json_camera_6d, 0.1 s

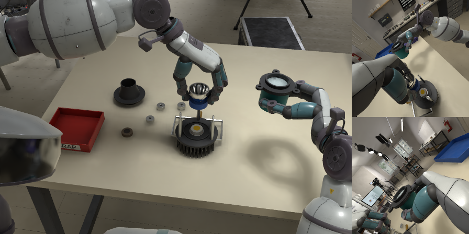R 241 -49 902, -76 -26 60, 63 -51 58, 58, tips 26 18 153, 29 96 154, 6 96 154. L 57 -55 937, 0 75 66, -100 -5 6, 39, tips 22 -28 153, 30 -89 155, 6 -84 153. Base. Camera 746, 0 -75 -66
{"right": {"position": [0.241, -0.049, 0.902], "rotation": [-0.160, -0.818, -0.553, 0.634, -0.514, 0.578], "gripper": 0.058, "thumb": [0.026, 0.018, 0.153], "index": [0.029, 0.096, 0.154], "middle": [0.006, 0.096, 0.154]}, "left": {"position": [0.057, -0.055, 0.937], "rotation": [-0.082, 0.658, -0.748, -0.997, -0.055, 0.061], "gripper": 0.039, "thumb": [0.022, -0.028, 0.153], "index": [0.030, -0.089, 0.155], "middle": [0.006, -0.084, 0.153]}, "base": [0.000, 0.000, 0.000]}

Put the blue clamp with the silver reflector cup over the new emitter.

{"right": {"position": [0.241, -0.050, 0.902], "rotation": [-0.160, -0.818, -0.553, 0.633, -0.515, 0.579], "gripper": 0.043, "thumb": [0.028, 0.060, 0.142], "index": [0.029, 0.070, 0.149], "middle": [0.007, 0.081, 0.150]}, "left": {"position": [0.057, -0.052, 0.940], "rotation": [-0.082, 0.658, -0.749, -0.997, -0.055, 0.062], "gripper": 0.024, "thumb": [0.023, -0.038, 0.151], "index": [0.029, -0.078, 0.153], "middle": [0.006, -0.084, 0.153]}, "base": [0.000, 0.000, 0.000]}
